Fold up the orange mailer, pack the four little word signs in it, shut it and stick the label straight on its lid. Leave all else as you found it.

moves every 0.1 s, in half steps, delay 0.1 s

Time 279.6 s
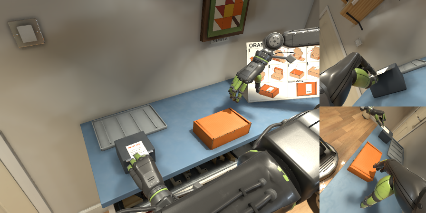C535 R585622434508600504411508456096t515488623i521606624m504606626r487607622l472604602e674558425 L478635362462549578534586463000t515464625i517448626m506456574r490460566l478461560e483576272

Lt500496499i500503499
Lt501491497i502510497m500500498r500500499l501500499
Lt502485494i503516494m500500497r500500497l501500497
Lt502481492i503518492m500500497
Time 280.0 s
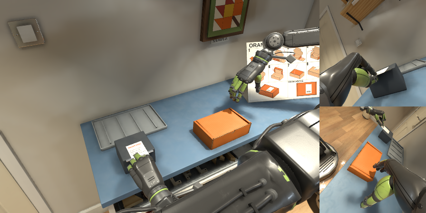C535 R585622434508600504411508456096t515488623i521606624m504606626r487607622l472604602e674558425 L478635362461549578534586463000t515462625i518450625m506456573r490460565l479461559e483576272

Lm500500497r500500497l501500497
Lt501483493m500500497r500500497l501500497
Lm500500497r500500497
Lt502484494m500500497r500500497l500500498
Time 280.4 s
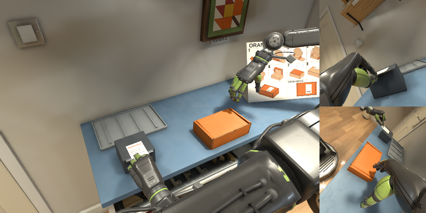C535 R585622434508600504411508456096t515488623i521606624m504606626r487607622l472604602e674558426 L477635362461549578534587463000t515461624i518450625m506456569r490460561l479461555e483576272

Lm500500497r500500497l500500498
Lm500500497l500500498
L503500498
L506496491m500500497r500499498l500499499
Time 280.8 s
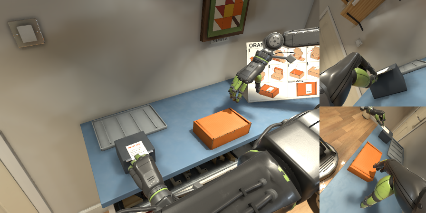C535 R585622434508600504411508456096t515488623i521606624m504606626r487607622l472604602e674558426 L478635362461549578534587463000t515461624i518450625m506456565r491460558l479461553e483576272

L510490483
L516482471
L525472456t502485494i502518492m500499499r499499499l500499499
L526458447
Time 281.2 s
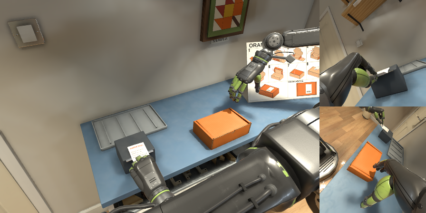C535 R585622434508600504411508456096t515488623i521606624m504606626r487607622l472604602e674558426 L480632357461549578534586462000t515459624i518450625m506456563r490459557l479459552e483571270

L535452456
R501500502 L549464510t503486495r500498499l500499499
L562480567
L569486591500500500500
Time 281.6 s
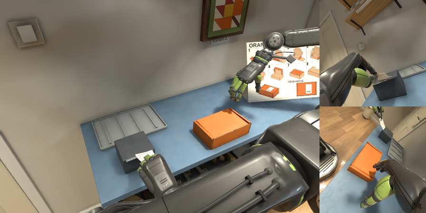C535 R585622434508600504411508456096t515488623i521606624m504606626r487607622l472604602e674558425 L490625358461549578534586462000t515460624i518451625m506455562r490457556l478458551e483570270

L569486591
L569484588
L569484588e514598554
L571484590t504485494
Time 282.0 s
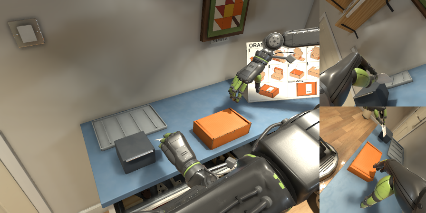C535 R585622434508600504411509456096t515488623i521606624m504606626r487607622l472604602e674558426 L504622378461549578534586463000t515460624i518451625m506455562r490457556l478458550e485591278

L571486590
L569486588
L568486586e542578590
L568484586e546566597
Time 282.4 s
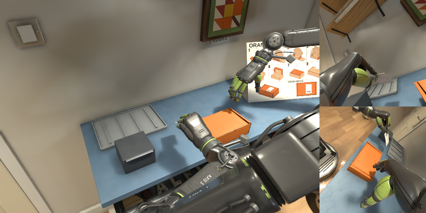C535 R585622434508600504411508456096t515488623i521606624m504606626r487607622l472604602e674558425 L519620397461550577535586463000t515460624i518451625m506455562r490457556l478458550e493610296

L574486580e552558595
L587492554e562556581
L602496523e569554564
L609498509e578552555
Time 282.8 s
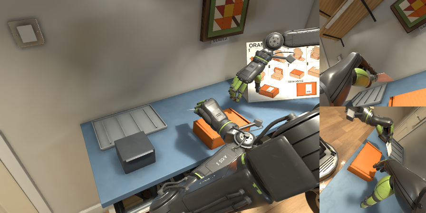C535 R586622434508600504411508456096t515488623i521606624m504606626r487607622l472604602e674558425 L537618409461550577535586462000t515460624i518451625m506455562r490457556l478458550e506623314

L612502509e586546552
L607514513501500502500e588538548
L595520514e579528540
L557512509t505485494
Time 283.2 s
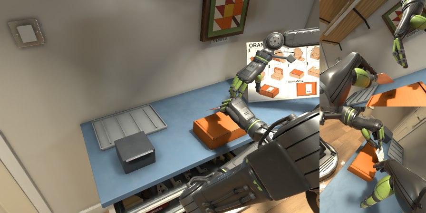C535 R586622434507600504411508456096t515488623i521606624m504606626r487607622l472604602e674558425 L560621412460549577534586463000t515460624i518451625m506455562r490457556l478458550e524631324

hold
L498500497
hold
hold
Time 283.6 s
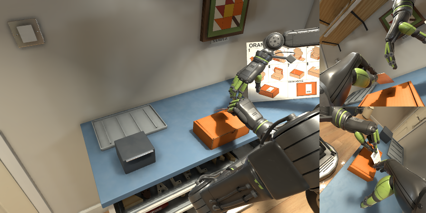C535 R586622434508600504411508456096t515488623i521606624m504606626r487607622l472604602e674558425 L562622413460549577534586463000t515460624i518451625m506455562r490457556l478458550e526632325

hold
L499498498
L496498498
hold
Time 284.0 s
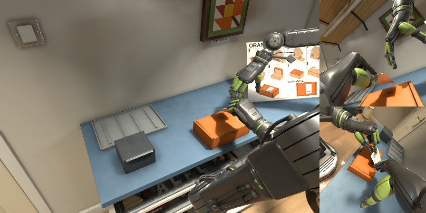C535 R586622434507600504411508456096t515488623i521606624m504606626r487607622l472604602e674558425 L562622413460549577534586463000t515460624i518451625m506455562r490457556l478458550e526632324

hold
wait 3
Lt506485495
hold
hold
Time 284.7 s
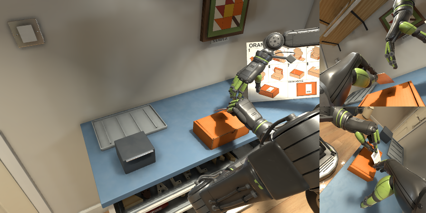C535 R586622434507600504411508456096t515488623i521606624m504606626r487607622l472604602e674558425 L562622413460549577534586463000t516460624i518451625m506455562r490457556l478458550e526632324

hold
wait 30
Lt507485494i502518492
hold
hold
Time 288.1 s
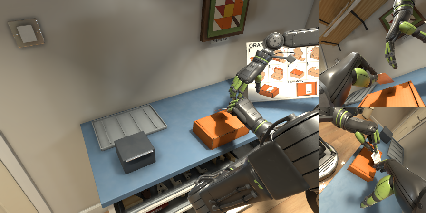C535 R586622434507600504411508456096t515488623i521606624m504606626r487607622l472604602e674558425 L562622413460549577534586463000t516461624i518451625m506455562r490457556l478458550e526632324

hold
Li502516493
hold
hold
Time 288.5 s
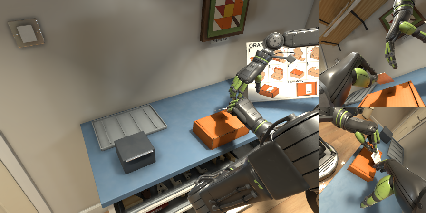C535 R586622434507600504411508456096t515488623i521606624m504606626r487607622l472604602e674558425 L562622413460549577534586463000t517461624i519452625m506455562r490457556l478458550e526632324

hold
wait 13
L501510494500494500500
L502520489500490500500
L503524490500492500500
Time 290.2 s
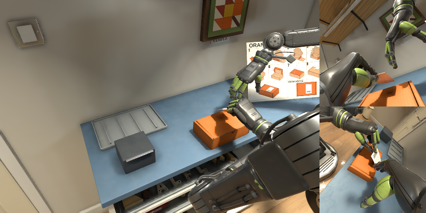C535 R586622434507600504411508456096t515488623i521606624m504606626r487607622l472604602e674558425 L562623412458549576535586464000t517461624i519452625m506455562r490457556l478458550e528633324

L501522492
L503522490
L505522489
L505522489
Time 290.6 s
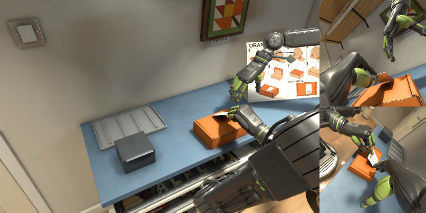C535 R586622434507600504411508456096t515488623i521606624m504606626r487607622l472604602e674558425 L562628411456549575536586464000t517461624i519452625m506455562r490457556l478458550e529634322

L505520489
L505518489
L503514490
L501510494
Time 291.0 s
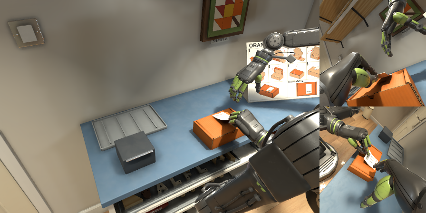C535 R586622434507600504411508456096t515488623i521606624m504606626r487607622l472604602e674558425 L564633409456549575536586464000t517461624i519452625m506455562r490457556l478458550e531635320

hold
L499500498
hold
hold
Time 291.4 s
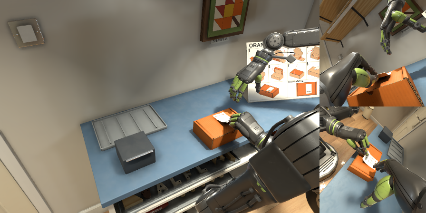C535 R586622434507600504411508456096t515488623i521606624m504606626r487607622l472604602e674558425 L564634408456549575536586464000t517461624i519452625m506455562r490457556l478458550e531635320

hold
hold
hold
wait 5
R482508495
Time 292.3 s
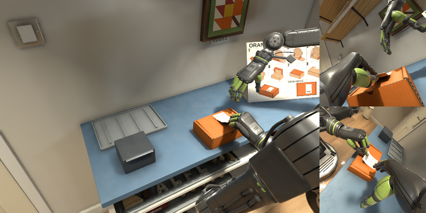C535 R586622434507600504411508456096t515488623i521606624m504606626r487607622l472604602e674558425 L564634408456549575536586464000t517461624i519452625m506455562r490457556l478458550e531635320

R467516494502498499500
R458520493e457504508
R458520493e460504506 Le496498505
R465522488e465510505
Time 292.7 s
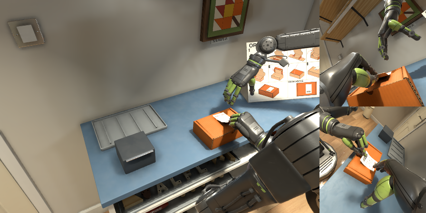C535 R578627433508600504411509455096t515488623i521606624m504606626r487607622l472604602e666560427 L564634408456549575536586464000t517461624i519452625m506455562r490457556l478458550e530635320

R469526487e469514505
R472530485e472516502
R475530486e472516502
R485528489
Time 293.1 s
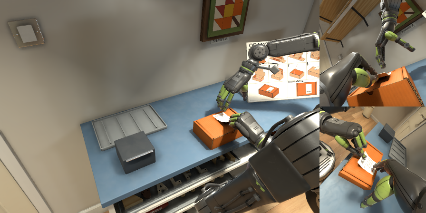C535 R572633431508600504411509455096t515488623i521606624m504606626r487607622l472604602e659563428 L564634408456549575536586464000t517461624i519452625m506455562r490457556l478458550e530635320

R497524495
R500518497
R502514499
R500512497
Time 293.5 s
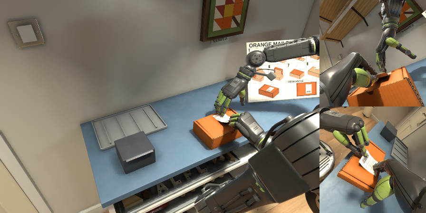C535 R571637430507600504411508455096t515488623i521606624m505606625r487607622l472604602e659565428 L564634408456549575536586464000t517461624i519452625m506455562r490457556l478458550e530635320

R502512499
R502512499m499501500
hold
hold
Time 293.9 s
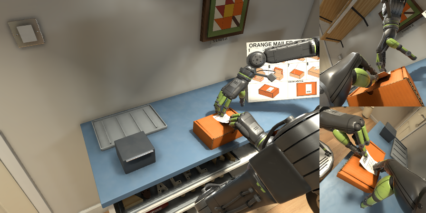C535 R571638430506600504411507455096t515488623i521606624m505606625r487607622l472604602e659566428 L564634408456549575536586465000t517461624i519452625m506455562r490457556l478458550e530635320

Rm498502501
hold
hold
Rm498502501
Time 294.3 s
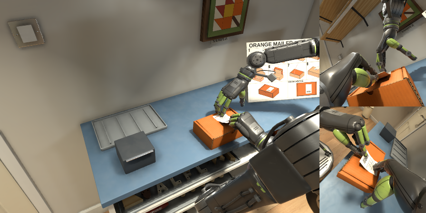C535 R571638430505600504411506455096t515488623i521606624m505606625r487607622l472604602e659566428 L564634408456549575536586465000t517461624i519452625m506455562r490457556l478458550e530635320

hold
hold
Rm498503501
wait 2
R502512499 Lt504487495i501513494
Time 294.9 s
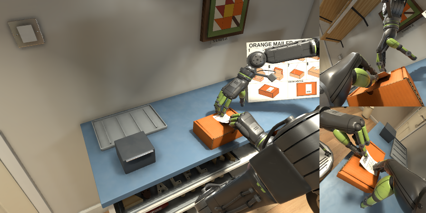C535 R571638430505600504411506455096t515488623i521606624m504606625r487607622l472604602e659566428 L564634408456549575536586465000t517461624i519452625m506455562r490457556l478458550e530635320

R502514499m497503501 L499496498t502496499i500504499
R500516500 L497494500t500501500i500499500
Rm497504501 L497492500t500503500i501497501
L497492500t500504500i500495502
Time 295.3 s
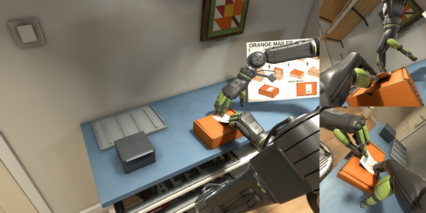C535 R571638430504600504411506454096t515488623i521606624m504605626r487607622l472604602e660567428 L564634408456549575536586464000t517464625i518452625m506455562r490457556l478458550e530635321

L497490500t500516499i499477501m500501505r500502504l500502504
Rm497505500 L500492497t499520499i498480500m500501506r500501503l500501503
L504494492t499518498i498486499m500500507r500502506l501502505
L508496484t499511498m500500506r500501504l501501502
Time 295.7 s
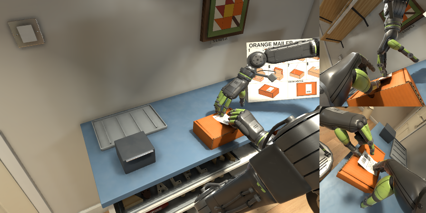C535 R571638430504600504411505454096t515488623i521606624m504607625r487607622l472604602e660567428 L563632409456549575536586465024t516483624i516431626m506456569r490459560l478460554e530635321

L512500479i499499500m500500505l500500502
L513500476t499503499m500500502r500500502l500500502
R503512498m496498501 L513500476m500500502r500500502
Rm498496501 L511502480t499502501r500500502
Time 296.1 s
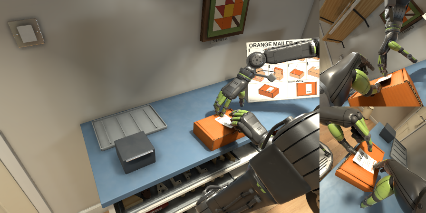C535 R571638430504600504411506454096t515488623i521606624m503613624r487607622l472604602e659567428 L566632405456549575536586465027t515485623i515430626m506456573r490460563l478460557e531636319

Rm499494501 L511502480t499501501r500500502l500500502
Rm499493502 L514498475t499502501r500500502
Rm499492502 L515496470t499502501e506502491
Rm500491503 L517490466t499500501l501500501
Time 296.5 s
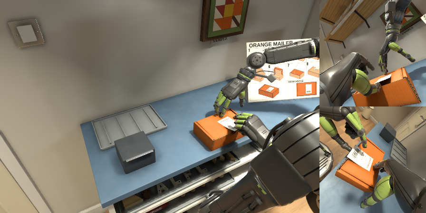C535 R570638430505600504411506454096t515488623i521606624m502612624r487607622l472604602e659567428 L569632400456549575536586464027t514485624i515430626m506456574r490460566l478461559e532636317

Rm500490503 L512486462t500498501
R504498499m501489503 L471480455t500498501
R504486499m501488503 L423474456t500497500e423476456
R503474498m501490502 L395470483498502497500e404462467
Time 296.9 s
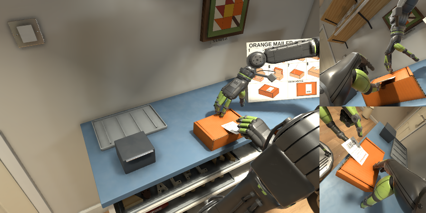C535 R571637430506600504411507455096t515488623i521606624m503603626r487607622l472604602e659566428 L563628391456550575536586464025t514483625i515430626m506456574r490460566l479461560e525635310

R503468490m501499500 L389468517494502495500t501498500e405452484
R516478467m501505499 L390468531492502496500t501498500e410446490
R526492450m500506499 L392468534492504496500e413438488
R521510461m500504499 L394468533492504496500e418434484
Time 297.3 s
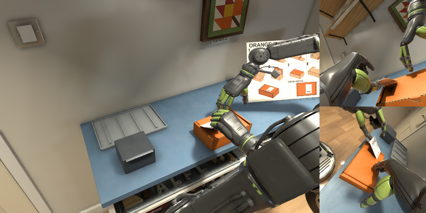C535 R574633424508600504411509455096t515488623i521606624m504605626r487607622l472604602e663562428 L539622397460555573538583459022t515480625i515430626m506456574r490460566l479461560e505623307

R508522484 L391468533492502496500e424428483
R502526496 L391470533492502496500e432424480
R502522499 L397470531492502496500e442428480
R502514499 L437480518496502498500
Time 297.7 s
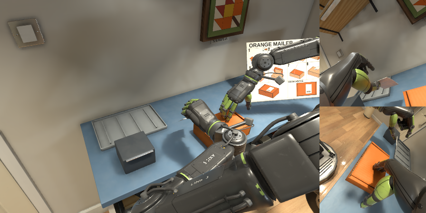C535 R575638422507600504411508455096t515488623i521606624m504605625r487607622l472604602e663564427 L516616404464561571540579453022t515480625i515430626m506456574r490460566l479461560e490607303

R503508498
R503498498
R503486498m500502500 L503498500t500501500
R502474496
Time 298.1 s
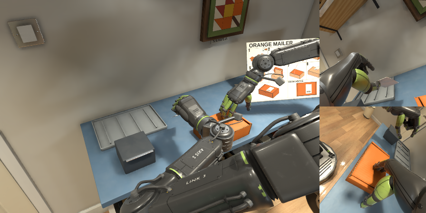C535 R575637422507600504411508455096t515488623i521606624m504606625r487607622l472604602e664564427 L513615405464561571540578452022t515480625i515430626m506456574r490460566l479461560e489605302

R504468492
R514478475e513480498
R521492463m500499500e513486498
R515510472e509498499 Lt500500499
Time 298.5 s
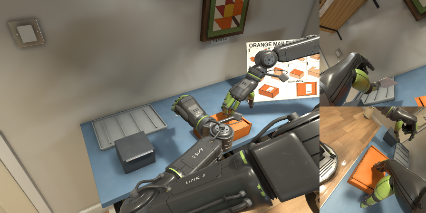C535 R577633418508600504411509455096t515488623i521606624m504607625r487607622l472604602e666560427 L513615405464561571540579452023t515481625i515430626m506456574r490460566l479461560e489605302

R506524488e498512501
R504528495e496514501
R502522499
R502512499
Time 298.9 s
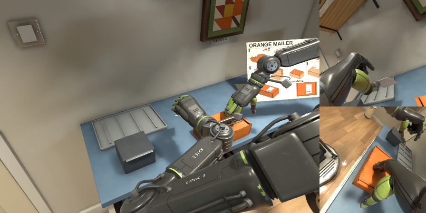C535 R578638416507600504411509455096t515488623i521606624m504606625r487607622l472604602e666562427 L513615405464561571540578452023t515481624i515430626m506456574r490460566l479461560e489605302

hold
R502492499m500501501 Lt500500501
R504474499m500501501
R519436509
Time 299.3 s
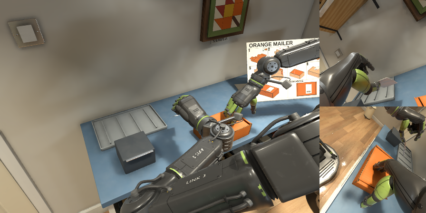C535 R578636416507600504411509455096t515488623i521606624m504607625r487607622l472604602e667561427 L513615405464561571540578452023t515481624i515430626m506456574r490460566l479461560e489605302

R540408518e551458489
R568412530e572464481 Lt500499500
R584434539e576482476
R560466529e549494483
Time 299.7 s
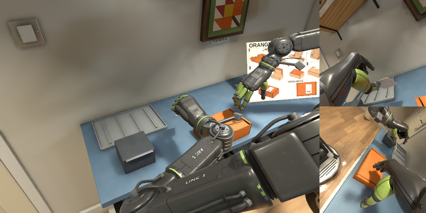C535 R591619423507600505411509455096t515488623i521606624m504607626r487607622l472604602e681555423 L513615405464561571540579453022t515480625i515430626m506456574r490460566l479461560e489605302

R522488511e515500494
Re500498500
hold
hold
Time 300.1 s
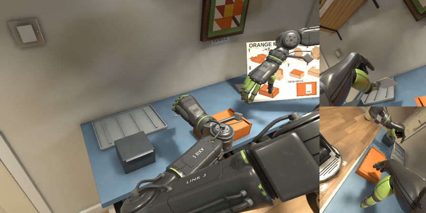C535 R593618425508600504411509455096t515488623i521606624m504607626r487607622l472604602e683554422 L513615405464561571540578452022t515480625i515430626m506456574r490460566l479461560e489605302

hold
hold
hold
L502498499
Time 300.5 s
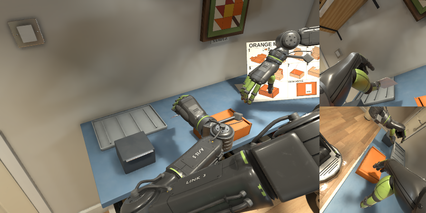C535 R594618424508600504411509455096t515488623i521606624m504607626r487607622l472604602e683554422 L513615405464561571540579452022t515480625i515430626m506456574r490460566l479461560e489605302

Lt500500499
L503498498
Lt500501500
hold
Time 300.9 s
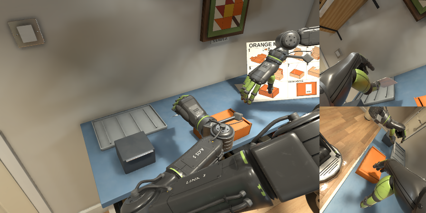C535 R593618424508600504411509455096t515488623i521606624m504607626r487607622l472604602e683554422 L513615405464561571540578452022t515480624i515430626m506456574r490460566l479461560e489606302

hold
hold
hold
hold
